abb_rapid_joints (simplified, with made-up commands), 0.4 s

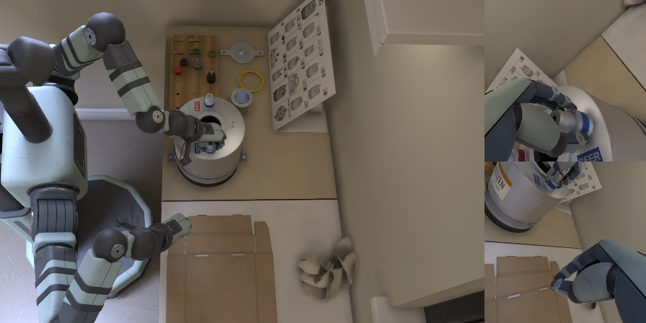R joints 159 78 67 133 78 -26 -60, 360 -265 1047, 0 0 -100, 83 56 0, 0, tips 13 37 104, 14 46 105, 5 37 57, -8 35 50. L joints 146 -7 58 99 61 -16 20, 481 -20 1011, 0 3 -100, -98 -19 0, 26, tips 13 -17 105, 20 -55 106, 5 -57 104, -8 -36 47. Torso joints 655. Base. Camera 372 -599 2264, 14 38 -91, 99 -14 9
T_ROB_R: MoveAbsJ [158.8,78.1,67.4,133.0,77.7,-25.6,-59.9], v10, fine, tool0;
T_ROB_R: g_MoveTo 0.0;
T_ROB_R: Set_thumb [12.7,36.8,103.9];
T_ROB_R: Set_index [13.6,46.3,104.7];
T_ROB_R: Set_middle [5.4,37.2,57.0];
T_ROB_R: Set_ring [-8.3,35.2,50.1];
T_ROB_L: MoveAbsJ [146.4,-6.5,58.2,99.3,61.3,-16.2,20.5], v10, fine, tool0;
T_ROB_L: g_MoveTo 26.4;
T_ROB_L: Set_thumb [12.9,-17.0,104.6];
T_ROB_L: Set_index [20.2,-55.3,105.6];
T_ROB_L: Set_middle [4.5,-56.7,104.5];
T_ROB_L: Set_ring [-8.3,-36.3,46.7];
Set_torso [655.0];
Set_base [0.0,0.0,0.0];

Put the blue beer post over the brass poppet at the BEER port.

T_ROB_R: MoveAbsJ [158.8,78.1,67.3,132.9,77.7,-25.6,-60.0], v10, fine, tool0;
T_ROB_R: g_MoveTo 0.4;
T_ROB_R: Set_thumb [12.6,39.2,103.0];
T_ROB_R: Set_index [13.8,43.7,103.8];
T_ROB_R: Set_middle [5.4,37.2,57.1];
T_ROB_R: Set_ring [-8.2,35.3,49.6];
T_ROB_L: MoveAbsJ [145.4,5.7,56.4,107.0,44.7,-8.7,-5.9], v150, fine, tool0;
T_ROB_L: g_MoveTo 11.6;
T_ROB_L: Set_thumb [14.3,-32.7,101.5];
T_ROB_L: Set_index [19.0,-47.3,103.6];
T_ROB_L: Set_middle [4.6,-52.5,103.0];
T_ROB_L: Set_ring [-8.3,-35.5,47.3];
Set_base [-0.1,-0.2,0.0];
